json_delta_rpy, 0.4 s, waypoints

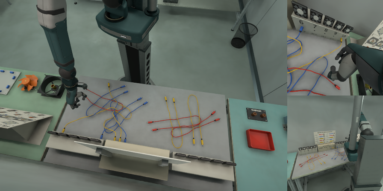R 550 27 131, -26 15 -95, 94 -20 -29, 15, tips 17 26 107, 17 68 108, 6 43 74. Base. Camera 683 533 943, -38 -22 -90, -48 88 -1

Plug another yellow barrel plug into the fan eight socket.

{"arm": {"position": {"x": -20.5, "y": 3.5, "z": 2.1}, "rotation": {"roll": 7.0, "pitch": 2.5, "yaw": -20.2}, "grip": 0.16, "thumb": {"thumb_x": 0.2, "thumb_y": -0.3, "thumb_z": 0.2}, "index": {"index_x": 0.0, "index_y": 0.1, "index_z": 0.0}, "middle": {"middle_x": 0.0, "middle_y": 0.2, "middle_z": -0.4}}, "base": {"forward": -0.4, "left": 0.0, "turn_left": 0.0}}
